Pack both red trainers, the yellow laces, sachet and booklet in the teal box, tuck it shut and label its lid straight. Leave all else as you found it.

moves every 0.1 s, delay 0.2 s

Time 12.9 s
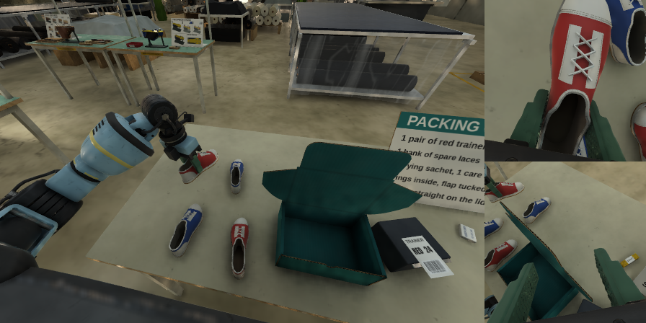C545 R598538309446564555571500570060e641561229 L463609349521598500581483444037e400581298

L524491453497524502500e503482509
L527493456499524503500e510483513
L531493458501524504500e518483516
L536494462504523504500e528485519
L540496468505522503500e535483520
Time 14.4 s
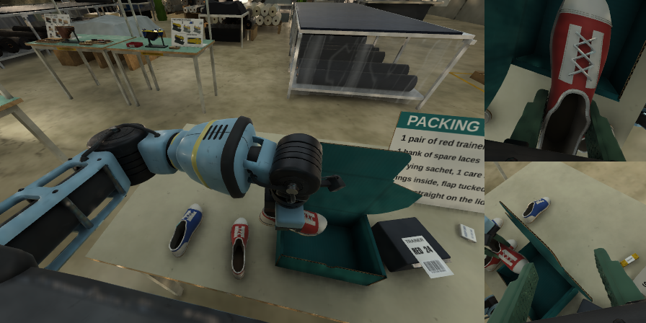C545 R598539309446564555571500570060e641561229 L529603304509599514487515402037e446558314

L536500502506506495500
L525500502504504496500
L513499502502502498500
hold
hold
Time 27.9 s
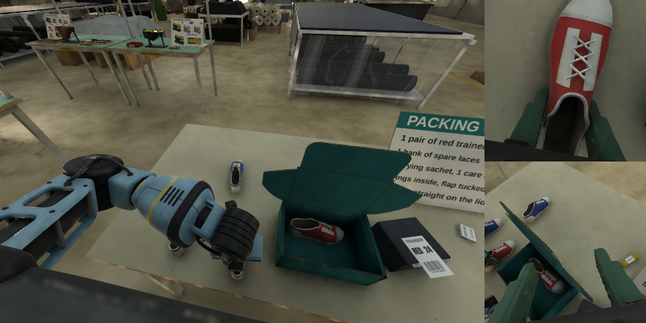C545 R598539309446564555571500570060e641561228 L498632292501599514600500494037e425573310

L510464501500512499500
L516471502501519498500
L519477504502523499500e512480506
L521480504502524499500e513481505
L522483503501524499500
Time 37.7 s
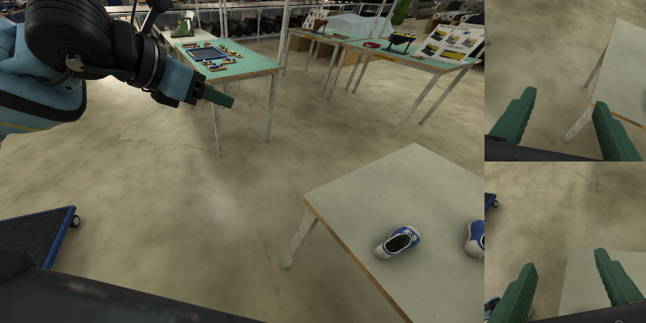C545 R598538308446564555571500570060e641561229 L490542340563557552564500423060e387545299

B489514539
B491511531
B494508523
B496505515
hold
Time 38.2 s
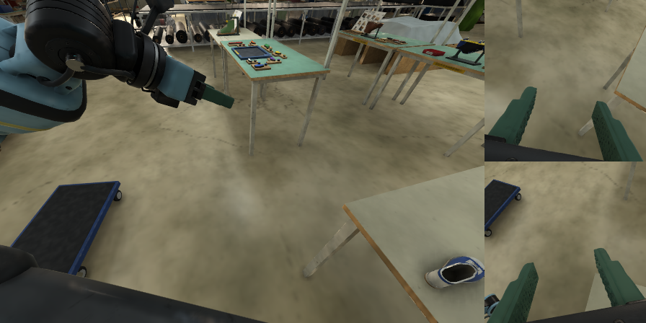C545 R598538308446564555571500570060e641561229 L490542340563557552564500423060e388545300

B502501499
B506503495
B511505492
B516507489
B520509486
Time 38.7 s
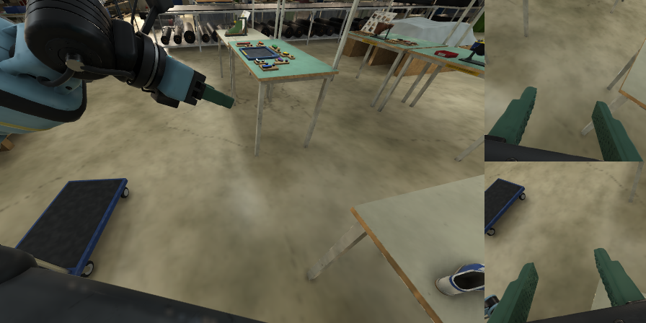C545 R598538308446564555571500570060e640561229 L490542340563558552564500423060e387545300

B524511483
B529512480
B533514477
B536516474
B540517471
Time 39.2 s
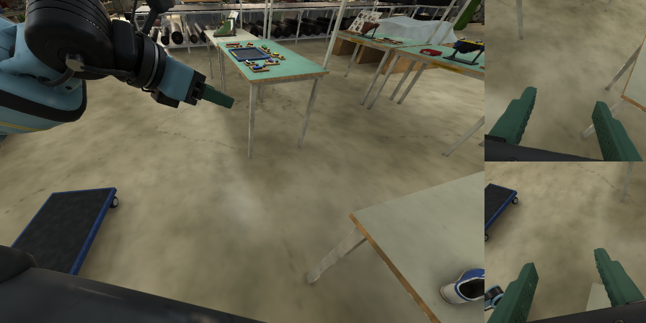C545 R598538308446564555571500570060e641561229 L490542340563557552564500423060e387545300

B544518468
B548520466
B551521464
B554522462
B556523460
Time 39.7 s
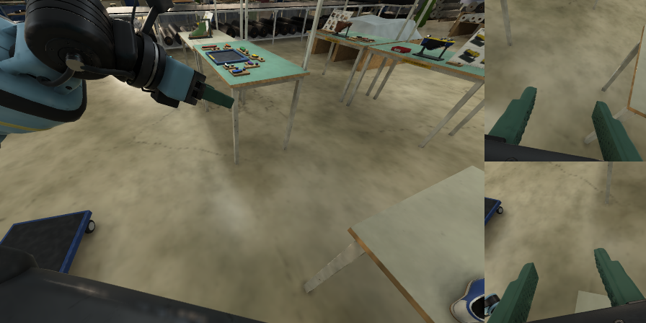C545 R598538308446564555571500570060e641561229 L490542340563558552564500423060e387545300

B559524458
B561525457
B563525456
B566526454
B567527453
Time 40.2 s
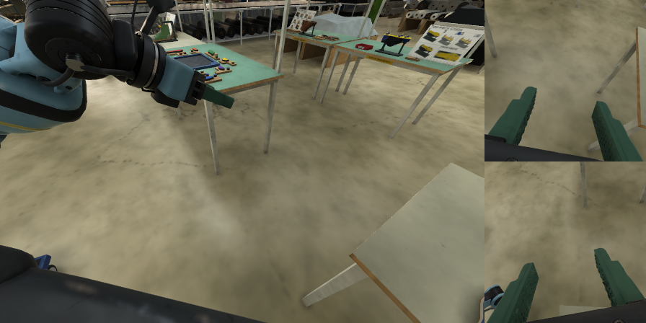C545 R598538308446564555571500570060e641561229 L490542340563558552564500423060e387545300

B567527452
B568527451
B568527452
B569527452
B569527451
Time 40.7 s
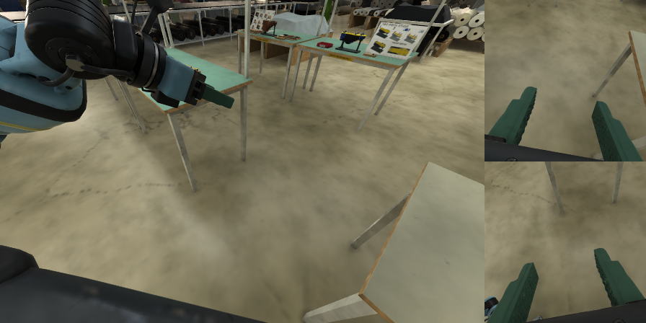C545 R598538308446564555571500570060e641561228 L490542340563558552564500423060e388545299

B568527452
B567527452
B566527453
B565527454
B564526455
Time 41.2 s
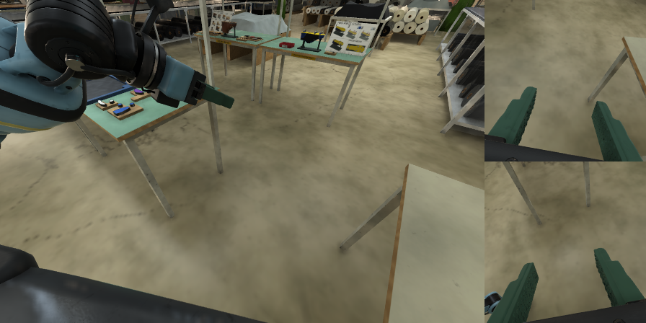C545 R598538308446564555571500570060e641561228 L490542340563558552564500423060e387545299

B561524457
B558523459
B556523460
B553522462
B551522464
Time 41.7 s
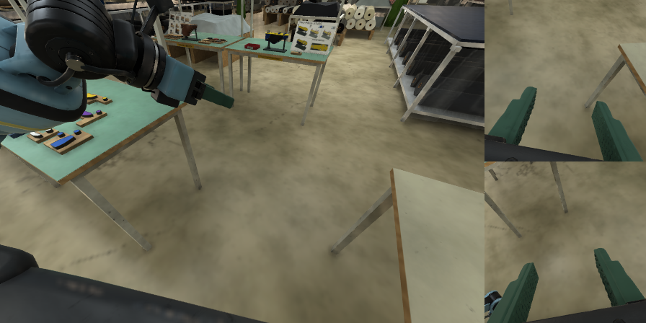C545 R598538308446564555571500570060e641561228 L490542340563558552564500423060e387545299

B548520466
B545518468
B540517472
B536516475
B532514477
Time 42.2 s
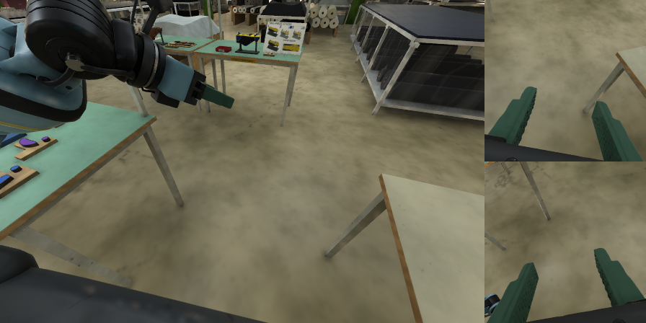C545 R598538308446564555571500570060e641561228 L490542340563558552564500423060e388545299

B528512479
B524510482
B520508486
B515507489
B510505493
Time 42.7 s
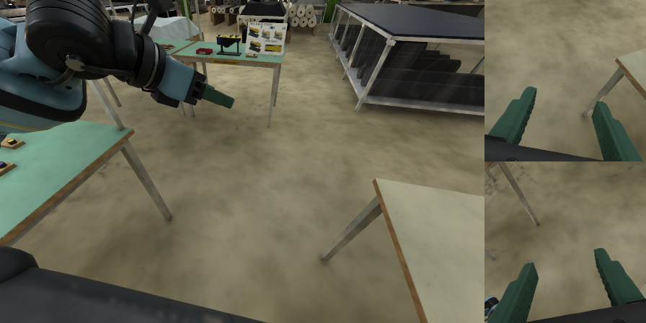C545 R598538308446564555571500570060e641561228 L490542340563558552564500423060e387545299

B506503496
B503501498
B503501498
B505503496
B508505494
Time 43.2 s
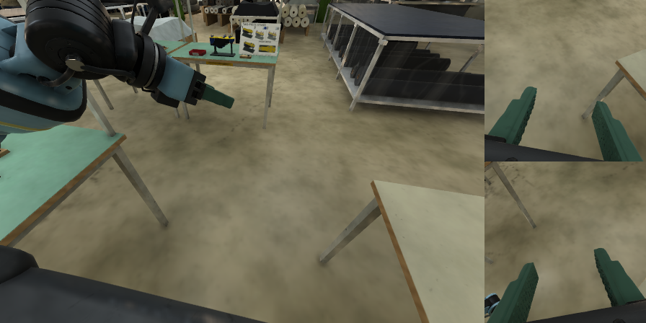C545 R598538308446564555571500570060e641561228 L490542340563558552564500423060e387545299

B512506492
B515507490
B518509487
B521511485
B524512483
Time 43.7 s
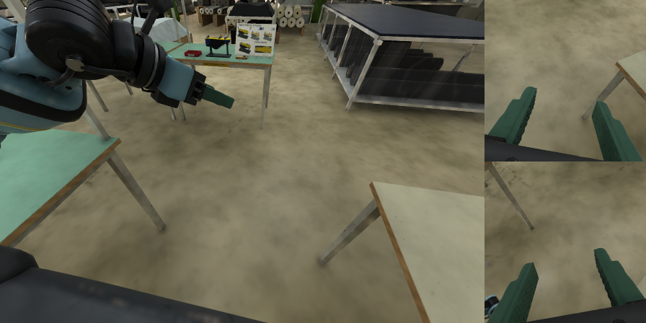C545 R598538308446564555571500570060e641561229 L490542340563558552564500423060e387545300

B527514481
B530515479
B533516477
B536518475
B538519473
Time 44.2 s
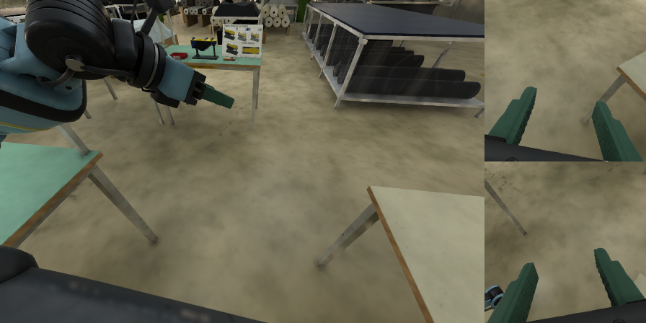C545 R598538308446564555571500570060e641561229 L490542340563558552564500423060e387545300

B541520471
B544521469
B546522468
B548523466
B550525464
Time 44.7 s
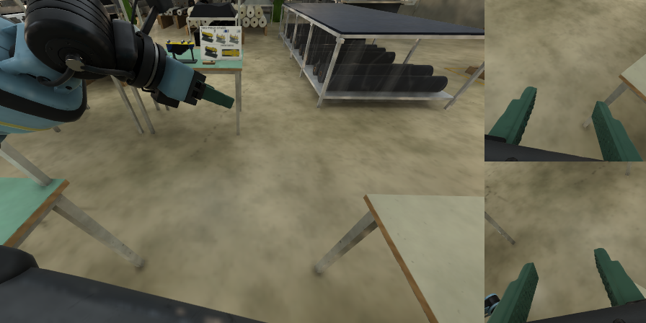C545 R598538308446564555571500570060e641561229 L490542340563558552564500423060e387545300

B552526463
B555527462
B557527460
B559528459
B560528458
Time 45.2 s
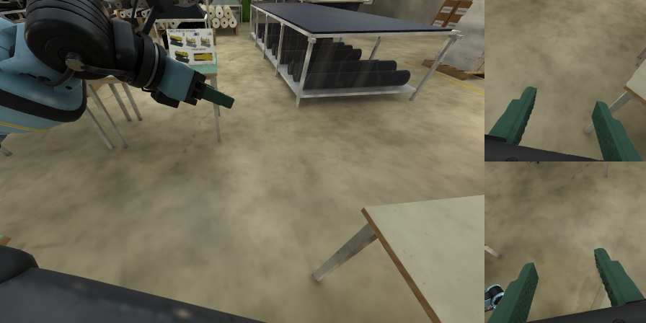C545 R598538308446564555571500570060e641561229 L490542340563558552564500423060e387545300

B561529457
B563530456
B564530456
B565531455
B566531454
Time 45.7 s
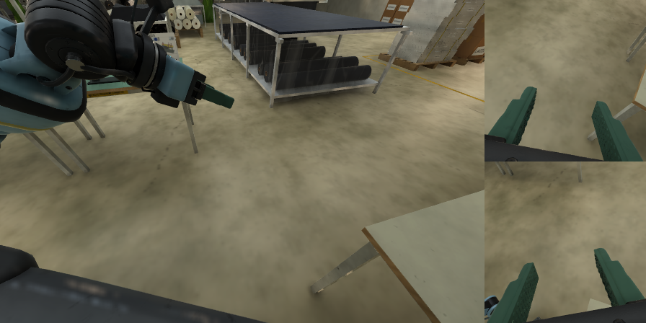C545 R598538308446564555571500570060e641561229 L490542340563558552564500423060e387545300

B566531453
B567532453
B568532452
B569532452
B569533452
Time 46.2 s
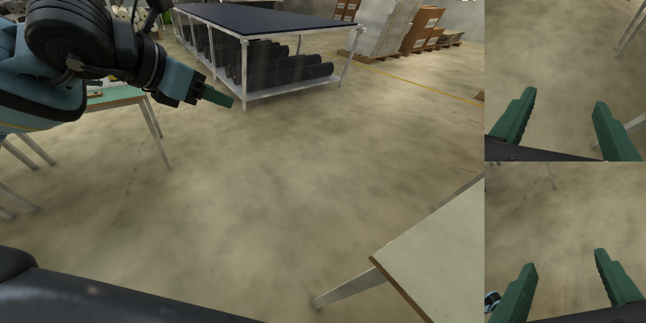C545 R598538308446564555571500570060e641561229 L490542340563558552564500423060e387545300

B568532453
B568532453
B568532452
B567532453
B567532453
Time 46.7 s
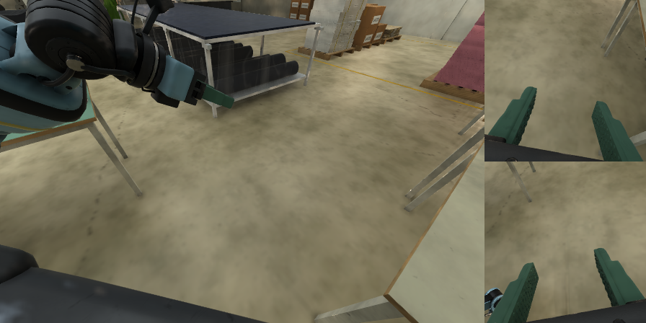C545 R598538308446564555571500570060e641561229 L490542340563558552564500423060e387545300

B567531453
B565530455
B563530456
B563530456
B562529457
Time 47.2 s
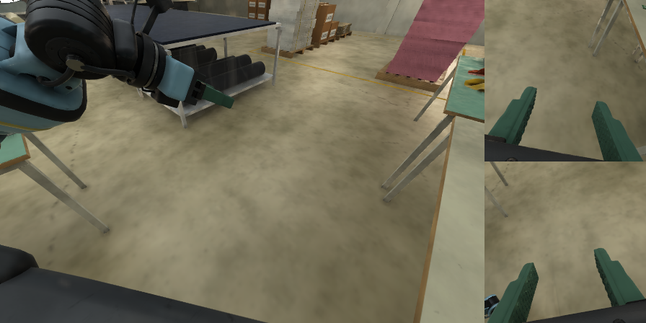C545 R598538308446564555571500570060e641561228 L490542340563558552564500423060e388545299

B559528458
B557528460
B556527460
B555526462
B553526463
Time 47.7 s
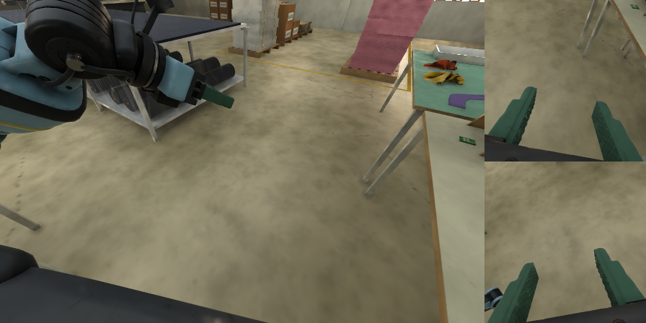C545 R598538308446564555571500570060e641561228 L490542340563558552564500423060e387545299

B550525465
B548523466
B545522468
B543521470
B540520472
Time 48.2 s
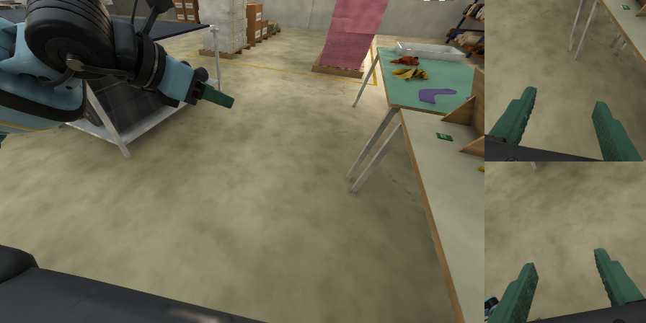C545 R598538308446564555571500570060e641561229 L490542340563558552564500423060e388545299

B538518473
B535517475
B532516477
B529515480
B526513482
